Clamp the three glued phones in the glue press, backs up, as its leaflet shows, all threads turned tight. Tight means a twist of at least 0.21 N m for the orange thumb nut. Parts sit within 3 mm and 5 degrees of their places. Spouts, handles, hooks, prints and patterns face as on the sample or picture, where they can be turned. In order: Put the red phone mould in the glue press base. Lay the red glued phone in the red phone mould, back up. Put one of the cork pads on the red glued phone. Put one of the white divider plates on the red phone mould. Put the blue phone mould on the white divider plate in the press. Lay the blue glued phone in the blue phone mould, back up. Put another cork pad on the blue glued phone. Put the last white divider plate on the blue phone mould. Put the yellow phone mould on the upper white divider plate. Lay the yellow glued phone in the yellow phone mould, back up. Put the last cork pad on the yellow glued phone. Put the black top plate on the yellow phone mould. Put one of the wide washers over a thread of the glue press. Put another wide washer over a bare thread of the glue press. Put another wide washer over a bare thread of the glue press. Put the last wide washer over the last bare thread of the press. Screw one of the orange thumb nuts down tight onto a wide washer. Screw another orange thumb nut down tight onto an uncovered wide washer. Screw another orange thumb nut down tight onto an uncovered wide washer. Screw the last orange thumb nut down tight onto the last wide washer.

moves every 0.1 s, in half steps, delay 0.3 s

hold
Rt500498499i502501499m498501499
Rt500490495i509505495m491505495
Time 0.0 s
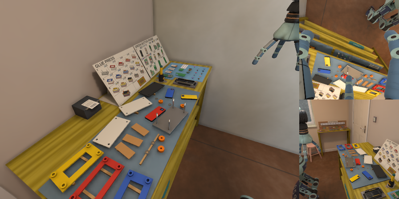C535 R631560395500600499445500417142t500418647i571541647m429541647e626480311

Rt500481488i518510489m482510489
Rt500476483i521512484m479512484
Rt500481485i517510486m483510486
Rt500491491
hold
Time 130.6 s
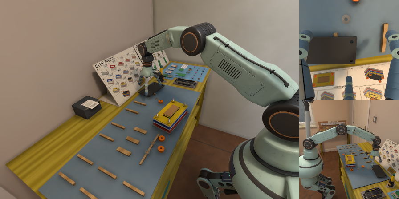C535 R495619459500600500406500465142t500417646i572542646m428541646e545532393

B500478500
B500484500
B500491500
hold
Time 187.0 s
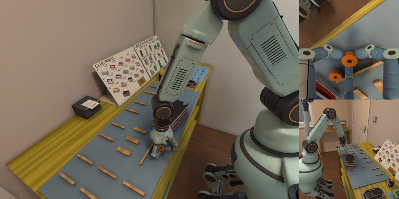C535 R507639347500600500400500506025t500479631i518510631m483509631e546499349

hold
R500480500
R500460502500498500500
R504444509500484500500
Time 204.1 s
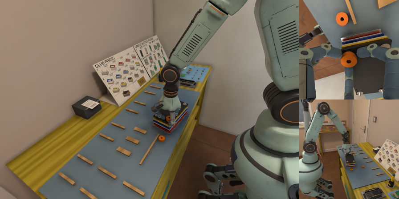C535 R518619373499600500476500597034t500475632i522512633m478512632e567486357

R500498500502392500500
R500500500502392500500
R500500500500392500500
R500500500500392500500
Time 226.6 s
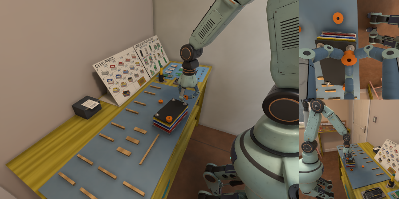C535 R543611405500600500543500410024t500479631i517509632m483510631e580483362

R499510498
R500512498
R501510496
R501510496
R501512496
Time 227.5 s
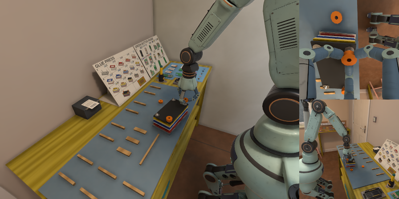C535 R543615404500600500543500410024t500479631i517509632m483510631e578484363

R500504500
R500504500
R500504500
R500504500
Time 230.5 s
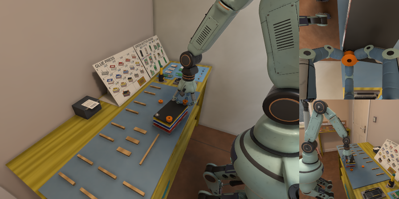C535 R543618404500600500464500593024t500480631i517509632m482511631e576485366

R500502500500608500500
R500502500498608500500
R500502500500608502500
R500502500500610502500
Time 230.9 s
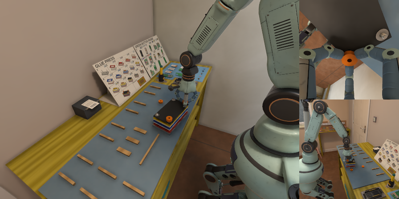C535 R543618404500600500534500594024t500480631i517509632m483511631e576485365

R500502498500608500500
R500502498498608500500
R500502500500608500500
R500502500500608500500
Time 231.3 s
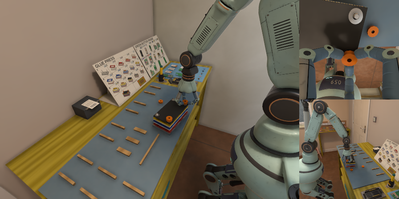C535 R543618404500600500595500530024t500480631i518509632m483511630e576485366

R500502498500602502500
R500502498500564502500
R500502500500524500500
hold
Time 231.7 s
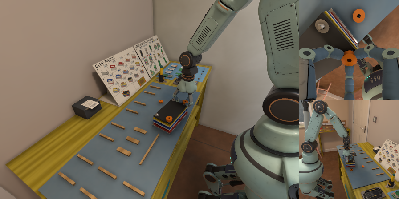C535 R543618404500600500592500461024t500480631i518509632m483510630e576485366

hold
R500502500500496500500t500503499i493499497m505497498
R500502498500492500500t500501499i497499499m502499499
R500502498500480500500t500499500i501500500m499501500
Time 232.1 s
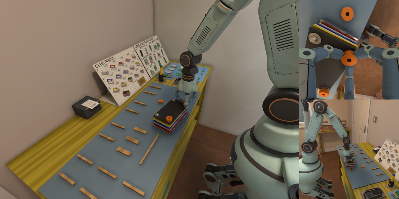C535 R543618404500600500577500436024t500480631i518509632m483510630e576485366

R500502500500462500500t500497500i503501500m497502500
R500502500500432500500t500497500i503502500
R500500500500406500500
R500500500502394500500m500501500
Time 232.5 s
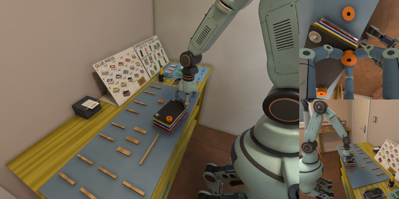C535 R543618404500600500581500442025t500479631i518509632m482510630e576485366

R500500500502390500500
R500500500500390500500t500499501i501501500m499501501
R498500501500390500500
R500500502502392500500m498500502
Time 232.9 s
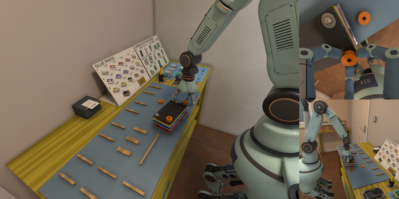C535 R543618404500600500600500501031t500476631i521511632m480512631e576485366

R500500500502392500500i500501500
R500500498500392498500m499500501
R500500500500392498500
R500500500500390500500
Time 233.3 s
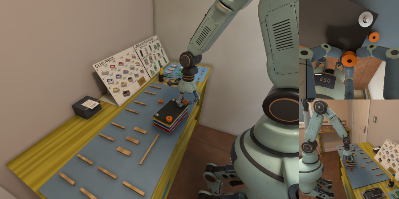C535 R543618404500600500559500581034t500475632i522512632m479512632e576485366

R500500500500392500500
R500500500500392500500
R500500500500390500500
R500500500502390500500
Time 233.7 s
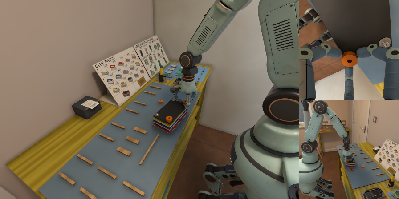C535 R543618404500600500492500600034t500475632i522512632m478512632e576485366

R500500500502392500500
R500500500500392498500
R500500500500390498500
R500500500500392500500
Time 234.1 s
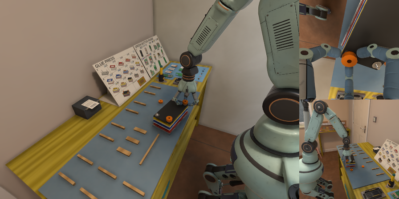C535 R543618404500600500421500562034t500475632i522512632m478512632e576485366

R500500500502392500500
R500500500502392500500
R500500500500392498500
R500500500500392498500
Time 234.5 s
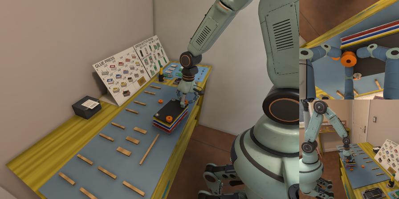C535 R543618404500600500403500475034t500475632i522512632m478512632e576485366

R500500500500392500500
R500500500502392500500
R500500500502392500500
R500500500500390500500
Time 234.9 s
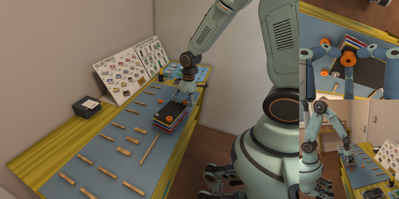C535 R543618404500600500444500417034t500475632i522512632m478512632e576485366

R500500502500400500500
R500500500500436500500
hold
hold
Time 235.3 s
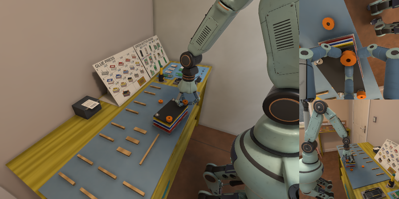C535 R543618404500600500531500405034t500475632i522512632m478512632e576485366

R500500500502500500500
hold
R500500500500500500500
hold
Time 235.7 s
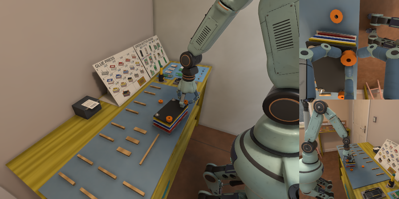C535 R543618404500600500548500412034t500475632i522512632m478512632e576485366

Rt500505500i496498500m504498500
R500500502500504500500
R500500500500508500500m504498500
R500500500500518500500t500498500m504498500
R500500500500536500500t500498500i501500500m504497500
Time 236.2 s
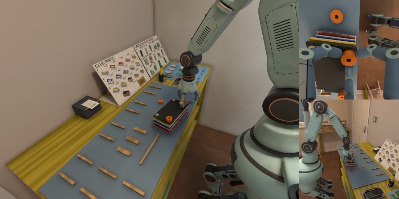C535 R543618404500600500548500412030t500477632i520512632m480512633e576485366

R500500500500566500500t500501499i497498499m502498498
R500500500500594500500t500505498i494497497m505496496
R500500502498606500500t500506497i493496496m506495495
R500500502498610501500t500506497i493496496m507495495
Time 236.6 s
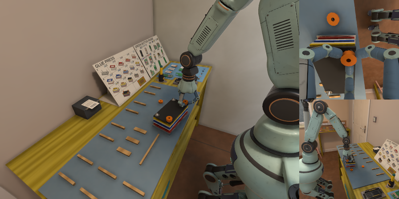C535 R543618404500600500528500404027t500477632i519511632m483511633e576485366

R500500500500610502500m508494495
R502498500500608500500
R502498500498608500500i494496496
R502500500498610500500
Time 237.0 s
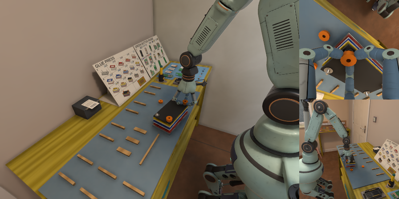C535 R543618404499600500443500418024t500479632i516510631m484511632e576485366

R502500500500610500500
R502500499500608500500
R502500499500610502500
R502500499500610502500
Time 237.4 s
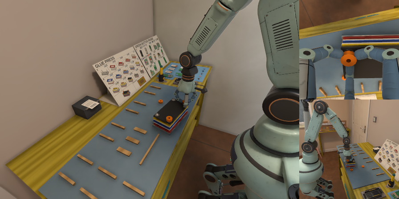C535 R543618404500600500403500476023t500479632i516510631m484511632e576485366

R502498499498610501500
R503498497498608500500
R501500496500608500500
R501500496500608500500
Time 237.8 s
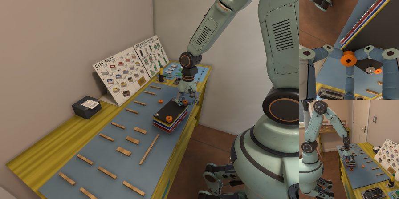C535 R543618404500600501416500555023t500479632i516510631m484511632e576485366

R501500496500610502500
R501500496500610502500
R501498496498608500500
R499500496498608500500
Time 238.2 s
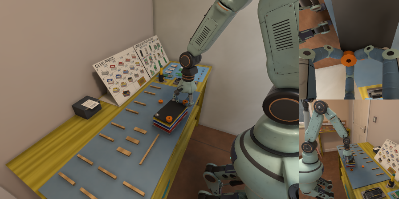C535 R543618404500600500493500600023t500479632i516510631m484511632e576485366

R499500498500608500500
R499500498500608500500
R499500498500610500500
R499500498500608500500
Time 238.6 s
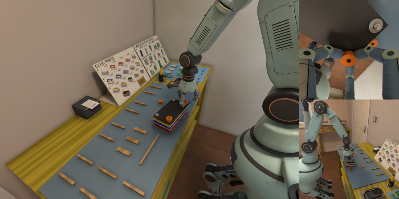C535 R543618404500600500568500574023t500480632i516510631m484511632e576485366

R499500498500610500500
R498500500500610502500
R498500500500608502500i493496496m506493495
R498500500500602500500
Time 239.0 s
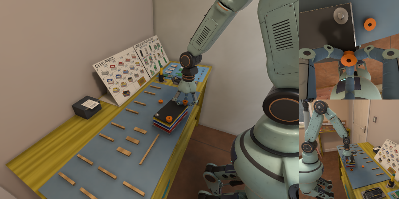C535 R543618404500600500599500511023t500479632i517510631m485511632e576485366

R498500500500564500500
R498498500500522500500
hold
hold
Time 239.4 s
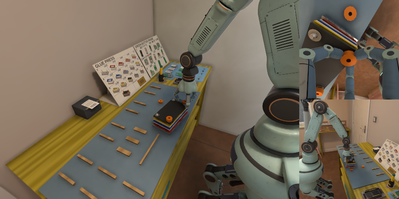C535 R543619404500600500578500438023t500479632i516510631m485511632e576485366

R498500501500498500500t500504498i495497497m504495497
R498500501500492500500t500501499i498499499m502498499
R498498500500480500500t500499500i501500500m499500500
R498500500500464500500t500497500i503501500m497501500
R500500500500432498500t500496500i504501500m497502500
